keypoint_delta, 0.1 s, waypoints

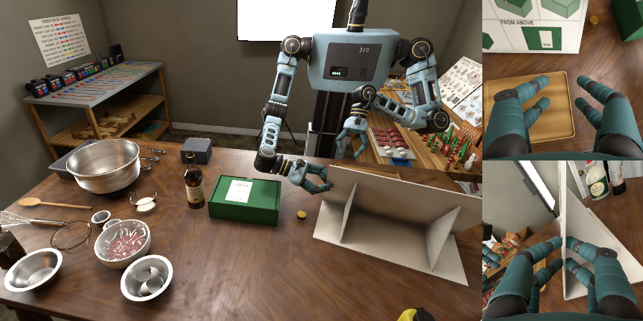R 280 547 661, 92 23 -31, -39 51 -77, 0, tips 18 -7 131, 19 10 130, -19 10 131, -19 -6 131. L 405 537 835, -21 85 -48, -92 0 40, 38, tips 19 27 131, 19 -27 131, -19 -28 131, -19 27 131. Base. Camera 1581, -1 56 83, 100 1 0

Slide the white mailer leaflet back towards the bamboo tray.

R501500500501498503498503496t500497500i500502500m500502500r500497500 L500500500497500501505500498t500500500i500500500m500500500r500501500 B500501500
